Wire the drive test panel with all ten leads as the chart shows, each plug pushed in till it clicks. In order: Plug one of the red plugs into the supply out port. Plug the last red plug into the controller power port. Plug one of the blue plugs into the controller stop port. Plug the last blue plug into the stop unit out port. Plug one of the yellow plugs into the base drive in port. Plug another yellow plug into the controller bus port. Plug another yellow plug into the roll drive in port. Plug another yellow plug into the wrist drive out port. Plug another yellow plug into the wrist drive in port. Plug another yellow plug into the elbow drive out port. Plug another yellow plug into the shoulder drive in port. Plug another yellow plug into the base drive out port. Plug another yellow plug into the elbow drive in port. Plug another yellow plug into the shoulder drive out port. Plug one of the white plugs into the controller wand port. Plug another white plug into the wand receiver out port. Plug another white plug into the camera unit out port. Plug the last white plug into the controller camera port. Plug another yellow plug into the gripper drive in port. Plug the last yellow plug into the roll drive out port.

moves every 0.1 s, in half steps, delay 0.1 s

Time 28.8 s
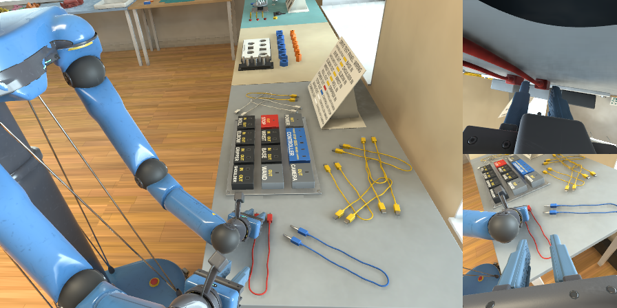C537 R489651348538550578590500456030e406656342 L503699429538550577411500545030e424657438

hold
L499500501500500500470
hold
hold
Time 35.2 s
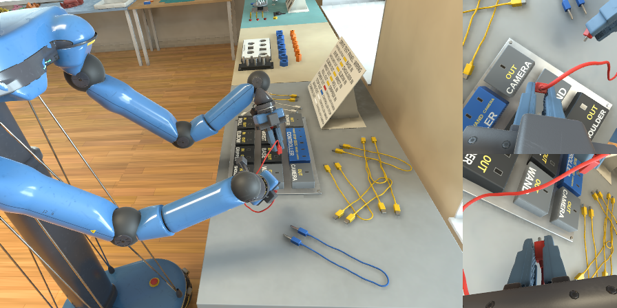C537 R516677436533569565569435533015e418653385 L525666473521586454407505465015e442655488

R506482517464456462500
R504484516466454464500 L500498500
R504484518466454464500
R506484520464454465500
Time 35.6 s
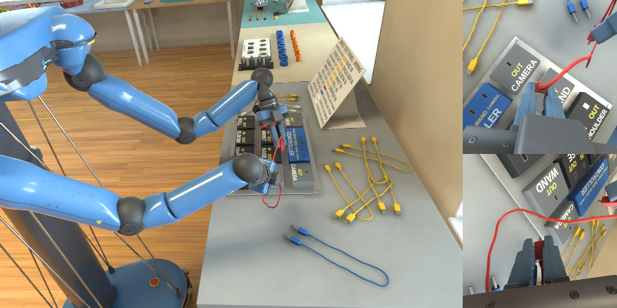C537 R517673440533576556531435570015e422649389 L527666474521586453407502463015e445652490

R507484518464454468500
R506486517466452469500
R506484517466452469500
R506484517464452471500
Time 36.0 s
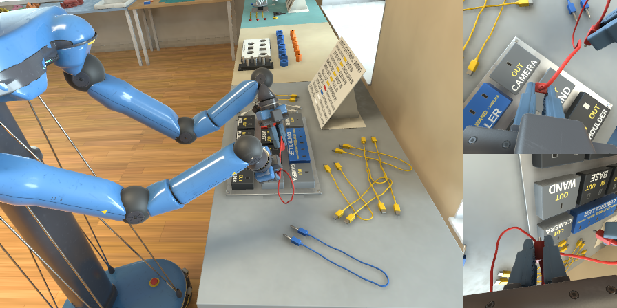C537 R519670444533582547487455588015e425644394 L527666474521586453407502463015e445652490

R504484518464452471500
R504484518466452472500
R504486516469456478500
R504488513473464482500
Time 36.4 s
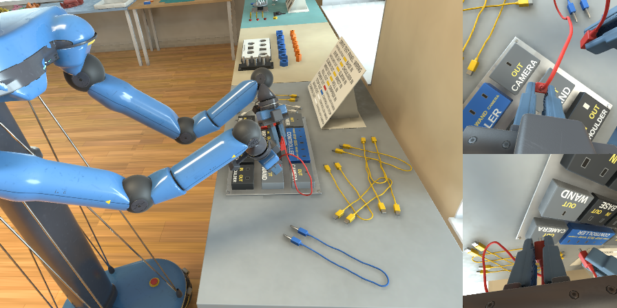C537 R520667448536586537448486584015e426640400 L527666474521586453407503463015e445652490

R503490508483476486500
R500496506491488494500
R499498501497496497500
hold
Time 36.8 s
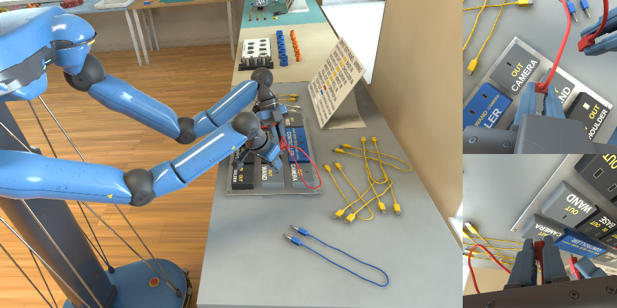C537 R521666450537587532434500576015e427637403 L527666474521586453407502463015e445652490

R500500500500500500500
hold
hold
hold
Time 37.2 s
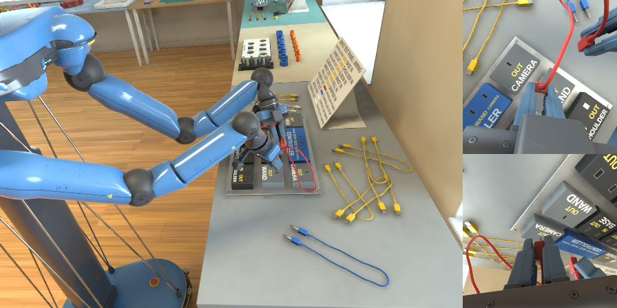C537 R521666450537587532434500575015e427637403 L527666474521586453407502463015e445652490

R499498499 B501503501
B505510504
B510521508
B514533513
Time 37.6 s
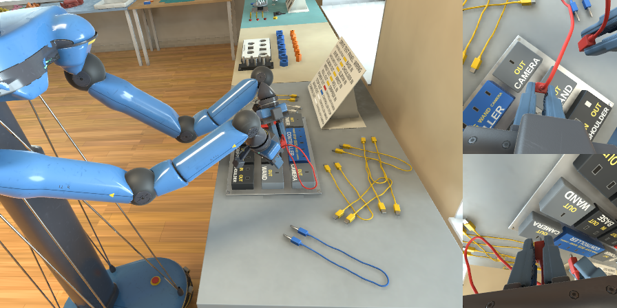C537 R522665452537587533434500575015e428637405 L528665477522586454407503462015e446652492

L507506510497498500500 B518542516
B522549519
B524554521
B524557522
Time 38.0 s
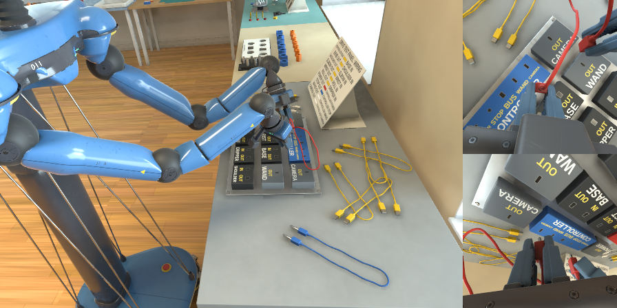C537 R534666480535587535430500571015e441637424 L539666505525585454410503456015e454652512

B524557523
B523554522
L497498500 B522550520
B519544517
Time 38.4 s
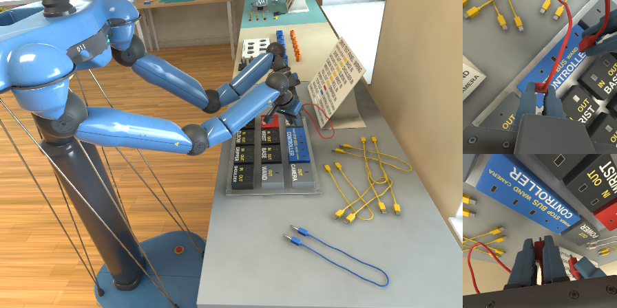C537 R546666515533587537425500566015e458637453 L550666540528585456413503450015e464652542

B516536514
B512526511
B507515506
hold
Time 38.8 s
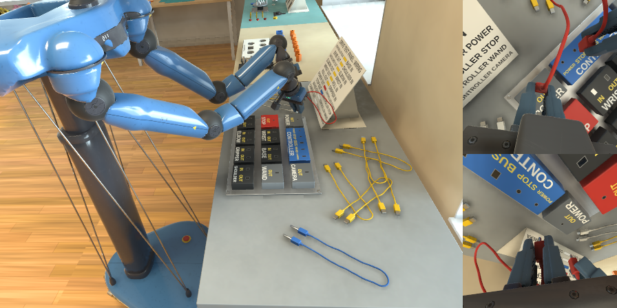C537 R553666535531587538423500563015e468637472 L555666561529585457415502447015e470652561

hold
hold
hold
hold
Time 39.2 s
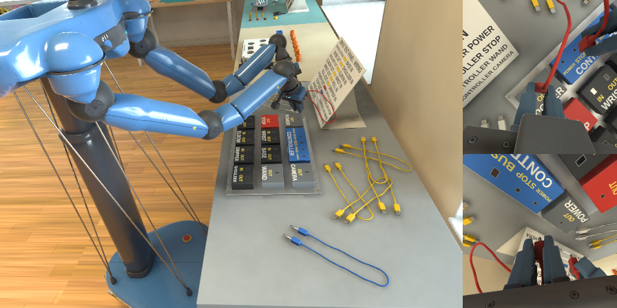C537 R552665534531587539423500563015e468637473 L554665560530585457415503447015e470653562

hold
hold
hold
hold
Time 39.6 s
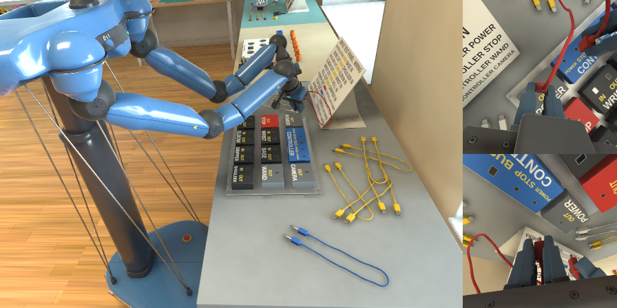C537 R552666535531587538422500563015e468637473 L555666561530585457415503447015e470653563

hold
hold
hold
hold
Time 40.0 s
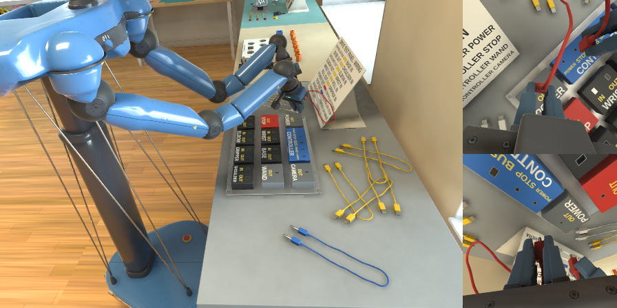C537 R552666535531587538423500563015e468637473 L555665561530585457415503447015e470653563

hold
hold
hold
hold
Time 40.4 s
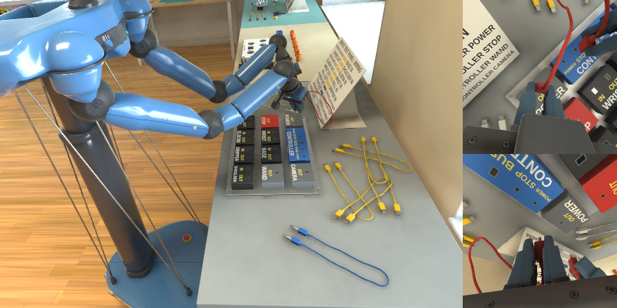C537 R552666535531587538422500563015e468637473 L555665561530585457415503447015e470653563

hold
R500510500 L500512500
R500526500 L500526500500502503500
R501552499 L500552500
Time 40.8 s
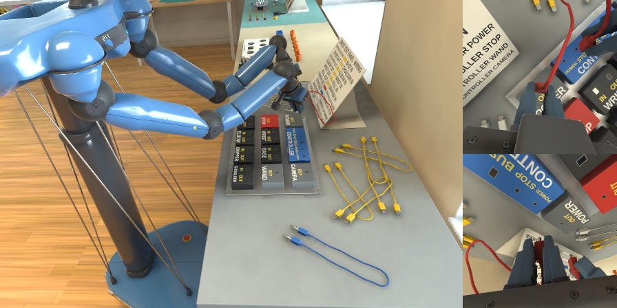C537 R552668535531587538422500563015e468638473 L555668561529586457415502447015e470653562

R501570499 L501570499501502504500
R501560499 L501560499501502504500
R500534500 L500534500
R499514499 L497514500
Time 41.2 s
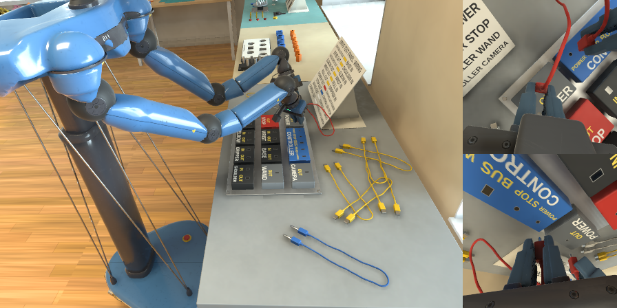C537 R553680535531587538422500563015e467640472 L555680561526586457414500449015e468655561

hold
hold
hold
hold
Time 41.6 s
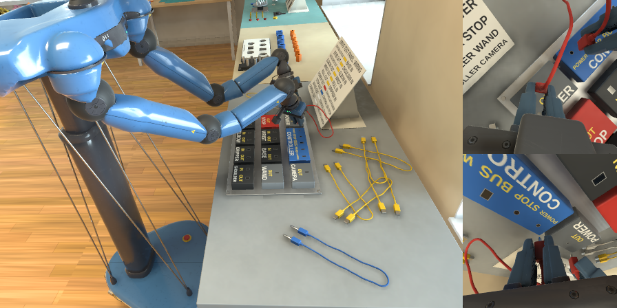C537 R553681535531587538422500563015e466641472 L555681561526587457414500449015e468655561

hold
hold
L500498500
hold
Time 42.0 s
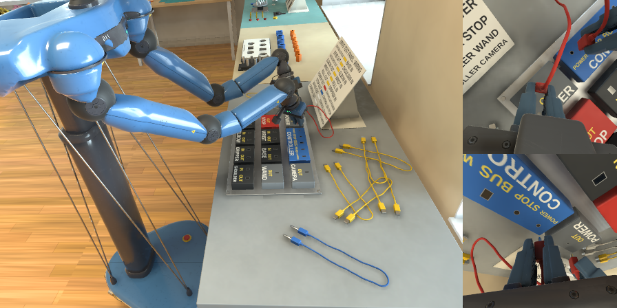C537 R553681535531587538423500563015e466641472 L555681561526587457414500449015e468655561

hold
hold
hold
hold
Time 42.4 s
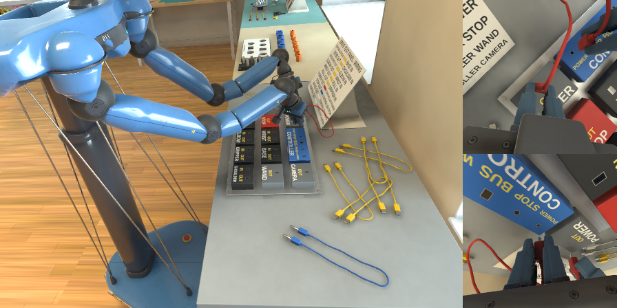C537 R553681535531587538423500563015e466641472 L555681561526587457414500449015e468655561

hold
hold
R500514500 L500514500
R501526501 L500526500
R501528501 L500528500
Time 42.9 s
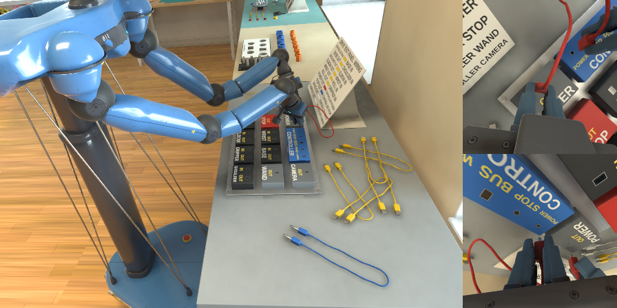C537 R553682535531587538422500563015e466641472 L555682561526587457414500449015e468655561

R500522500501498499500 L500522500
R499520499 L499520499
R499516499 L499516499
R500512500 L500514500
